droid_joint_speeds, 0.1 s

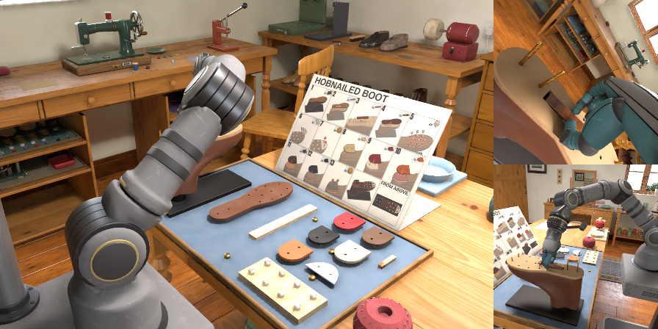R joints 13 46 71 86 -27 44 -40, 443 352 175, 14 0 -99, 0 100 0, 5, tips 15 26 91, 15 49 92, 5 37 55. Torso joints 501. Base. Camera -140 -553 609, 58 69 -43, 76 -64 -1

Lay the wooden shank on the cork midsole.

[0.09, 0.02, 0.06, 0.06, 0.06, -0.02, -0.02, 1.00, 0.000, 0.000, 0.000, 0.000, 0.000, 0.000, 0.000, 0.000, 0.000, 0.000, 0.000, 0.000, 0.00]
